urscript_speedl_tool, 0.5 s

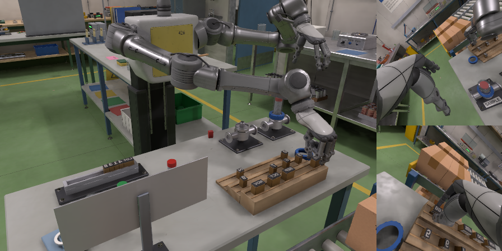R 383 471 746, 0 100 0, 53 0 -85, 13, tips 15 30 134, 17 71 136, 7 47 80, -11 44 71. L 452 275 1105, 0 100 0, -56 0 83, 104, tips 9 10 133, 25 -112 135, 7 -113 135, -11 -113 131. Base. Camera 548, 0 44 90, 100 1 0

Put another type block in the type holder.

speedl(in_tool([-0.002, -0.002, 0.000, 0.00, 0.00, 0.00]), a=5) # right
rq_move(224) # right
set_thumb([0.000, 0.000, 0.000]) # right
set_index([0.000, 0.000, 0.000]) # right
set_middle([0.000, 0.000, 0.000]) # right
set_ring([0.000, 0.000, 0.000]) # right
speedl(in_tool([0.001, 0.000, 0.000, 0.00, 0.00, 0.00]), a=5) # left
rq_move(0) # left
set_thumb([0.000, 0.000, 0.000]) # left
set_index([0.000, 0.000, 0.000]) # left
set_middle([0.000, 0.000, 0.000]) # left
set_ring([0.000, 0.000, 0.000]) # left
set_base([0.000, 0.000, 0.000])
